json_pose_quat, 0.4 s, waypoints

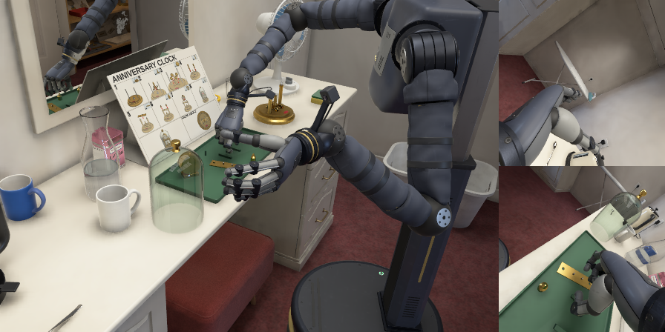R 507 -73 52, 0 0 -100, 21 98 0, 27, tips 16 18 106, 16 76 108, 6 43 74, -10 40 66, -21 39 59. L 448 562 390, 97 21 12, 19 -98 10, 96, tips 15 12 123, 21 -106 124, 4 -106 125, -13 -107 122, -28 -104 102. Camera 373 1229 762, 5 -86 -51, -99 -9 5
{"right": {"position": [0.507, -0.073, 0.052], "rotation": [0.003, -0.106, -0.994, -0.002], "gripper": 0.027, "thumb": [0.016, 0.018, 0.106], "index": [0.016, 0.076, 0.108], "middle": [0.006, 0.043, 0.074], "ring": [-0.010, 0.040, 0.066], "little": [-0.021, 0.039, 0.059]}, "left": {"position": [0.448, 0.562, 0.390], "rotation": [0.039, -0.656, -0.103, -0.747], "gripper": 0.096, "thumb": [0.015, 0.012, 0.123], "index": [0.021, -0.106, 0.124], "middle": [0.004, -0.106, 0.125], "ring": [-0.013, -0.107, 0.122], "little": [-0.028, -0.104, 0.102]}}

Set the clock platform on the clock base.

{"right": {"position": [0.517, -0.045, 0.038], "rotation": [-0.001, -0.080, -0.997, -0.003], "ring": [-0.010, 0.040, 0.067]}, "left": {"position": [0.447, 0.562, 0.390]}}
